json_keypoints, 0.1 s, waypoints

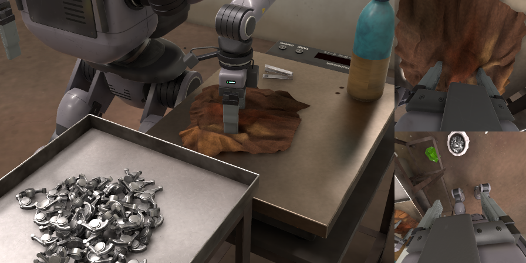R 396 77 957, 0 0 -100, 0 -100 0, 94. L 168 493 793, 0 1 -100, 94 33 0, 84. Camera 983 931 1419, -68 -44 -59, -53 85 -3
{"right": {"points": [396.1, 77.3, 1077.0, 396.3, 134.5, 957.1, 396.0, 20.5, 956.9]}, "left": {"points": [168.5, 492.8, 913.4, 217.6, 510.6, 793.4, 119.3, 476.3, 793.3]}}

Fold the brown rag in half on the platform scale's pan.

{"right": {"points": [396.2, 77.9, 1077.0, 396.4, 135.0, 957.1, 396.1, 21.0, 957.0]}, "left": {"points": [168.5, 495.0, 911.3, 213.6, 511.6, 791.7, 124.6, 480.8, 791.0]}}
